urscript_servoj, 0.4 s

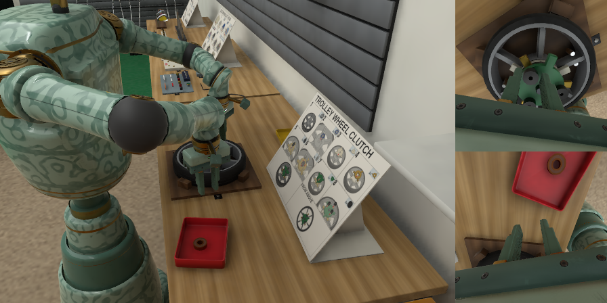R joints 97 33 -113 112 -120 82 113, 400 -128 102, 0 0 -100, -83 -56 0, 30. L joints 67 35 -76 111 107 -117 -95, 411 130 103, 1 0 -100, -44 -90 0, 30. Torso joints 388. Base. Camera 504 -908 679, -6 86 -51, 100 6 -1
servoj([1.6890, 0.5714, -1.9678, 1.9598, -2.0998, 1.4321, 1.9639]) # right
rq_move(185) # right
servoj([1.1710, 0.6076, -1.3305, 1.9303, 1.8623, -2.0356, -1.6555]) # left
rq_move(186) # left
set_torso([0.388])
set_base([0.000, 0.000, 0.0000])

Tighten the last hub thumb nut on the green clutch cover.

servoj([1.2405, 0.6240, -1.4152, 1.9368, 1.8521, -1.9458, -0.7677]) # left
set_base([0.000, 0.000, 0.0003])
